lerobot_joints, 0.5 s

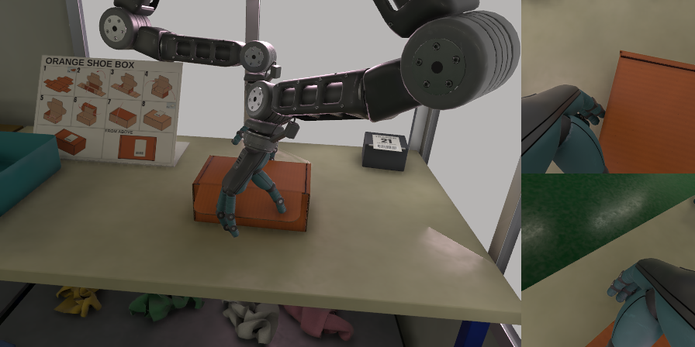R joints 17 47 -106 123 25 -75 -73, 8 -185 72, 30 -21 -93, -93 14 -33, 87, tips 16 -3 124, 21 98 125, 4 99 125, -11 101 121. L joints -29 19 -44 122 1 -84 57, 103 16 118, -63 -24 -74, -75 -5 66, 96, tips 15 11 123, 20 -108 123, 4 -106 125, -12 -107 122. Torso joints 577. Base. Camera -333 -773 495, 45 78 -43, 87 -49 4
{"right_j1.pos": 16.9, "right_j2.pos": 47.5, "right_j3.pos": -106.2, "right_j4.pos": 122.6, "right_j5.pos": 25.0, "right_j6.pos": -75.5, "right_j7.pos": -72.9, "right_grip.pos": 90, "right_thumb_x.pos": 16.4, "right_thumb_y.pos": -3.4, "right_thumb_z.pos": 124.2, "right_index_x.pos": 20.8, "right_index_y.pos": 98.3, "right_index_z.pos": 125.1, "right_middle_x.pos": 3.6, "right_middle_y.pos": 98.6, "right_middle_z.pos": 125.3, "right_ring_x.pos": -10.7, "right_ring_y.pos": 100.8, "right_ring_z.pos": 120.7, "left_j1.pos": -28.7, "left_j2.pos": 18.9, "left_j3.pos": -44.3, "left_j4.pos": 122.1, "left_j5.pos": 1.0, "left_j6.pos": -83.9, "left_j7.pos": 57.4, "left_grip.pos": 100, "left_thumb_x.pos": 14.6, "left_thumb_y.pos": 11.5, "left_thumb_z.pos": 122.6, "left_index_x.pos": 20.0, "left_index_y.pos": -107.7, "left_index_z.pos": 123.2, "left_middle_x.pos": 3.9, "left_middle_y.pos": -105.9, "left_middle_z.pos": 125.2, "left_ring_x.pos": -12.4, "left_ring_y.pos": -106.9, "left_ring_z.pos": 121.6, "t1.pos": 577.4, "forward.pos": 0.0, "left.pos": 0.0, "turn_left.pos": 0.0}

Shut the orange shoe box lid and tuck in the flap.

{"right_j1.pos": 17.1, "right_j2.pos": 48.4, "right_j3.pos": -105.3, "right_j4.pos": 127.7, "right_j5.pos": 22.6, "right_j6.pos": -77.2, "right_j7.pos": -69.7, "right_grip.pos": 92, "right_thumb_x.pos": 15.5, "right_thumb_y.pos": -4.5, "right_thumb_z.pos": 124.2, "right_index_x.pos": 20.8, "right_index_y.pos": 97.9, "right_index_z.pos": 124.9, "right_middle_x.pos": 3.6, "right_middle_y.pos": 98.7, "right_middle_z.pos": 125.3, "right_ring_x.pos": -13.2, "right_ring_y.pos": 97.4, "right_ring_z.pos": 121.8, "left_j1.pos": -28.7, "left_j2.pos": 18.8, "left_j3.pos": -44.3, "left_j4.pos": 122.1, "left_j5.pos": 1.1, "left_j6.pos": -83.9, "left_j7.pos": 57.3, "left_grip.pos": 94, "left_thumb_x.pos": 14.7, "left_thumb_y.pos": 11.5, "left_thumb_z.pos": 122.6, "left_index_x.pos": 21.9, "left_index_y.pos": -102.4, "left_index_z.pos": 125.2, "left_middle_x.pos": 3.9, "left_middle_y.pos": -105.7, "left_middle_z.pos": 125.3, "left_ring_x.pos": -12.5, "left_ring_y.pos": -107.1, "left_ring_z.pos": 122.0, "t1.pos": 577.4, "forward.pos": -0.1, "left.pos": 0.1, "turn_left.pos": 0.0}
